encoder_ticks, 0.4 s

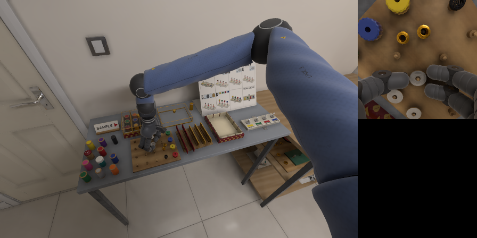R joints 100 3 -109 105 -69 4 35, 608 176 20, 0 1 -100, -92 39 0, 23, tips 0 -23 159, 15 22 160, -15 22 160. Torso joints 659. Base. Head 4 43. Camera 139 4 660, 72 5 -69, 7 -100 0
3180,2080,805,3244,1260,2094,2442,23,0,-23,159,15,22,160,-15,22,160,659,0,0,2048,2096,2540

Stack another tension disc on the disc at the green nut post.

3181,2080,805,3245,1261,2094,2442,11,0,-18,159,15,15,160,-15,15,160,659,0,0,2048,2095,2540
